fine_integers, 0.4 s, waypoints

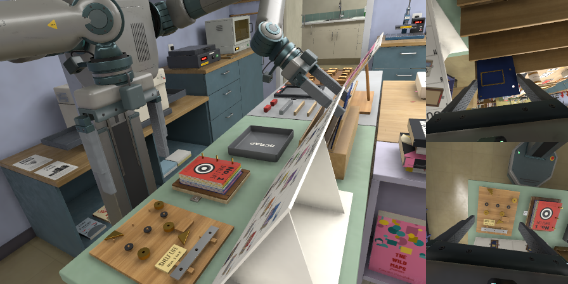R 504 -370 186, 0 0 -100, 0 100 0, 128. L 782 76 190, 76 4 -64, -5 100 0, 113. Camera 891 -651 431, -53 73 -42, 83 54 -11
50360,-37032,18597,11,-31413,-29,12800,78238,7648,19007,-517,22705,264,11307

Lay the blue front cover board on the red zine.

50369,-37035,18587,-13,-31404,-16,12800,78539,7577,20548,-495,22715,306,10294
